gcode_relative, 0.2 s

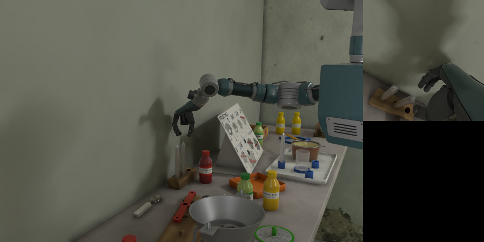R 674 130 204, -1 0 -100, 95 32 -1, 33, tips 15 23 124, 24 71 126, 7 71 125, -10 40 66, -21 39 59. Base. Camera -404 1024 540, 76 -62 -20, -63 -77 -1

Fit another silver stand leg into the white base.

G91 G1 X2.7 Y1.3 Z-14.7 A0.0 B0.0 C0.0 S27.8
M100 (thumb) -0.1 3.4 -0.5
M100 (index) 0.0 -2.9 -0.5
M100 (middle) 0.0 -2.4 -0.5
